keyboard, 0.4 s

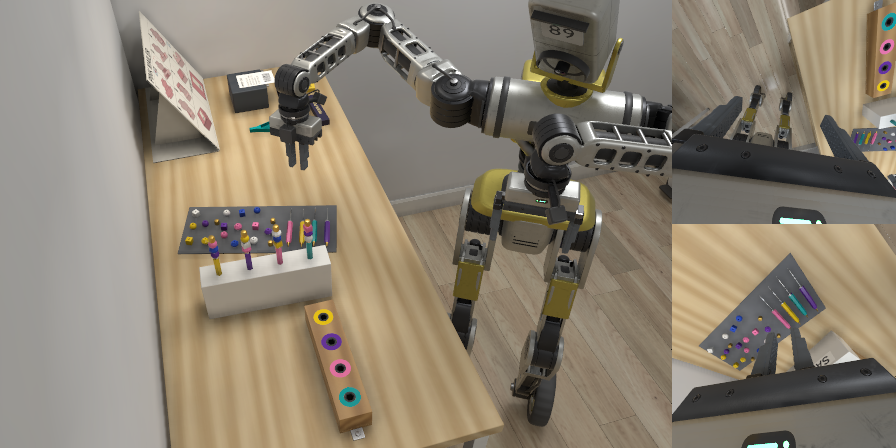R -108 915 1166, 0 100 -9, 89 -4 -45, 20. L 317 773 764, 0 100 0, -96 0 28, 110. Base. Camera 1113, -1 69 72, 100 2 0

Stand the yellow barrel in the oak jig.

R> f97 s2 k13 q20 j4
